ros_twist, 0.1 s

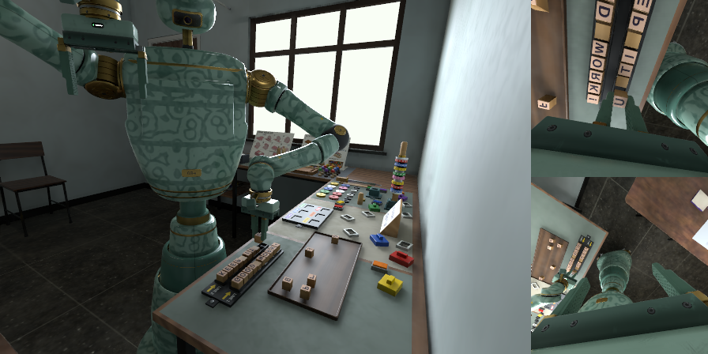R 385 -147 469, 0 0 -100, 0 -100 0, 110. L 257 201 63, 0 1 -100, -71 -70 0, 21. Base. Camera 965 6 437, -93 27 -24, 27 96 4

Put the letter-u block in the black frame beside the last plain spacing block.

right_twist: {linear: {x: 0.000, y: 0.000, z: 0.000}, angular: {x: 0.00, y: 0.00, z: 0.00}}
right_gripper: {position: 0.110}
left_twist: {linear: {x: -0.006, y: 0.004, z: -0.032}, angular: {x: 0.00, y: 0.00, z: 0.00}}
left_gripper: {position: 0.013}
cmd_vel: {linear: {x: 0.000, y: 0.000}, angular: {z: 0.00}}
